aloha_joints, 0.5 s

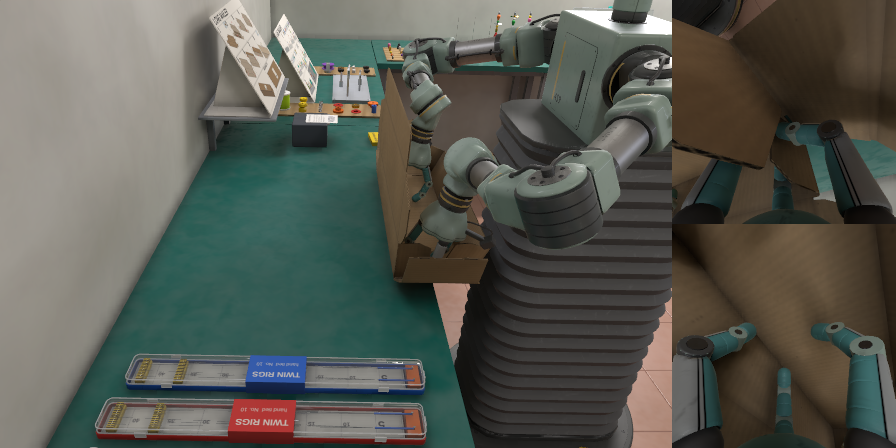R joints 75 34 -99 125 -155 101 123, 416 -121 831, 23 1 -97, -49 86 -11, 70, tips 0 -43 146, 37 21 146, -37 22 146. L joints 74 50 -101 132 -157 94 150, 397 202 828, 25 -1 -97, 0 100 -1, 10, tips 0 -3 135, 2 -16 148, -15 -12 147. Torso joints 369. Base. Camera 582 1081 1436, -1 -86 -50, -100 -1 2
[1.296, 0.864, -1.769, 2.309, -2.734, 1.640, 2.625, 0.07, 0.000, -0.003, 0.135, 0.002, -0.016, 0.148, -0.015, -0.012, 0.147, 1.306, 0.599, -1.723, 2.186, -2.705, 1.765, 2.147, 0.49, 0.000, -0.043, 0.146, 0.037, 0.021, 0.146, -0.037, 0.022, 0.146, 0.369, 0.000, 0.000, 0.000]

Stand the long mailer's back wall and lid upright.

[1.320, 0.793, -1.735, 2.051, -2.588, 1.547, 2.489, 0.00, 0.000, -0.015, 0.125, 0.005, 0.000, 0.147, -0.010, 0.003, 0.142, 1.323, 0.610, -1.677, 1.941, -2.583, 1.636, 1.963, 0.49, 0.000, -0.044, 0.146, 0.037, 0.022, 0.146, -0.038, 0.022, 0.147, 0.369, 0.000, 0.000, 0.000]
